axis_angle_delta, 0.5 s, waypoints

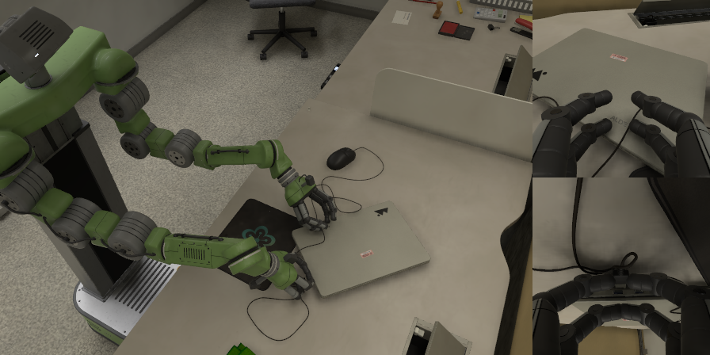R 774 17 19, 41 46 -79, -74 67 0, 10, tips 19 -13 131, 18 13 131, -18 5 132, -18 -5 131. L 755 189 49, 82 -21 -54, -25 -97 -1, 20, tips 18 18 146, 18 -18 147, -18 -18 146, -18 18 146. Camera 1016 -528 1075, -36 57 -74, 87 48 -5

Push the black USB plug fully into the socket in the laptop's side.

right position: 0.6 0.1 -0.4; rotation: -0.25 0.30 0.92 0.5; gripper: 0.0; thumb: 0.0 0.9 -0.6; index: 0.1 -1.5 -0.9; middle: 0.0 -1.6 -1.1; ring: 0.0 1.7 -1.1
left position: 0.0 0.1 -3.1; rotation: 0.19 0.98 -0.07 2.4; gripper: 2.1; index: 0.0 0.0 0.0; middle: 0.0 0.0 0.1; ring: 0.0 0.2 0.2
